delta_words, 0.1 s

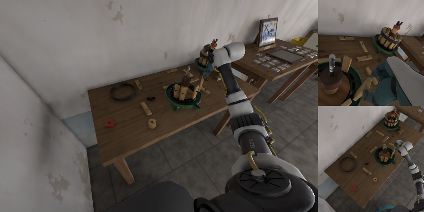R 287 389 640, -21 97 9, 26 -3 96, 16, tips 15 26 124, 15 68 125, 7 45 63, -11 43 56, -22 42 51. Base. Head -26 43. Camera 632, 2 72 69, 100 -2 0

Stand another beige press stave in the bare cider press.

R right 4 down 15 near 6 tipnear 1 cw 1 close 15t501511497i502489497m500500500r500500500l501500501 B500500500 E500500
